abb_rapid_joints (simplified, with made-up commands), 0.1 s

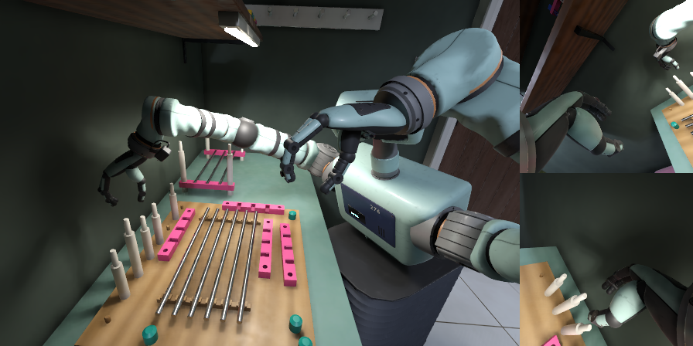R joints 128 45 -75 51 106 -98 74, 761 -157 220, -1 0 -100, 98 -18 -1, 40, tips 13 13 104, 17 65 105, 4 65 105. L joints 143 83 -63 111 115 -101 86, 537 172 385, 41 -8 -91, -89 16 -42, 43, tips 9 -11 104, 18 -67 106, 4 -67 105. Torso joints 73. Base. Camera 710 381 512, -41 -81 -42, -90 44 4
T_ROB_R: MoveAbsJ [128.4,45.4,-75.5,51.1,106.2,-98.2,74.3], v10, fine, tool0;
T_ROB_R: g_MoveTo 40.2;
T_ROB_R: Set_thumb [12.9,12.5,104.1];
T_ROB_R: Set_index [17.3,65.4,104.9];
T_ROB_R: Set_middle [3.7,65.3,105.0];
T_ROB_L: MoveAbsJ [142.8,82.7,-62.7,111.1,114.6,-100.8,85.7], v10, fine, tool0;
T_ROB_L: g_MoveTo 43.4;
T_ROB_L: Set_thumb [9.0,-10.7,104.3];
T_ROB_L: Set_index [17.9,-66.5,105.7];
T_ROB_L: Set_middle [3.5,-66.8,105.2];
Set_torso [73.1];
Set_base [0.0,0.0,0.0];

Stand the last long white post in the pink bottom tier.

T_ROB_R: MoveAbsJ [127.5,42.7,-75.5,48.8,103.8,-95.6,73.4], v150, fine, tool0;
T_ROB_R: g_MoveTo 40.0;
T_ROB_R: Set_thumb [13.1,12.8,104.1];
T_ROB_R: Set_index [17.3,64.7,104.9];
T_ROB_L: Set_thumb [8.9,-10.9,104.3];
T_ROB_L: Set_index [17.9,-66.0,105.6];
T_ROB_L: Set_middle [3.4,-66.4,105.9];
